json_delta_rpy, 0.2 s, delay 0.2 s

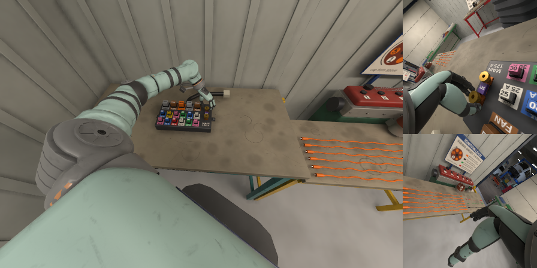R 356 -471 398, 0 0 -100, 91 -42 0, 81, tips 13 -10 103, 18 89 104, 3 90 105. L 509 330 73, -1 1 -100, -10 99 1, 27, tips 12 -20 104, 19 -60 106, 3 -59 105. Base. Camera 66 42 598, 45 33 -83, 57 -82 -2

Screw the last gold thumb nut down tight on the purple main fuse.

{"left": {"position": {"x": -0.2, "y": 0.5, "z": -0.2}, "rotation": {"roll": 0.5, "pitch": 0.1, "yaw": 22.8}, "grip": 0.36, "index": {"index_x": -0.5, "index_y": -1.2, "index_z": -0.3}}}
